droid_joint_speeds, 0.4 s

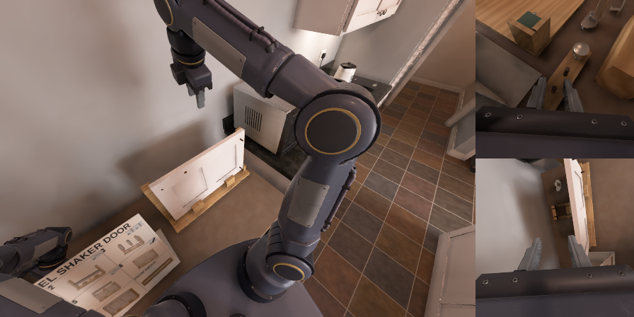R joints -41 18 -14 61 -25 92 -76, 489 -141 1362, 36 -5 -93, -93 -14 -35, 42. L joints 35 62 2 72 -69 73 -33, 382 572 829, -52 50 -69, 70 71 0, 27. Torso joints 585. Base. Head -29 49. Camera 42 -36 1596, 58 -32 -75, -48 -88 0

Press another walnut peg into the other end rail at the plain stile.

[0.00, 0.00, 0.00, 0.00, 0.00, 0.00, 0.00, 0.62, 0.00, 0.02, -0.01, -0.01, -0.01, -0.01, 0.00, 1.00, 0.000, 0.000, 0.000, 0.000, 0.00, 0.00]
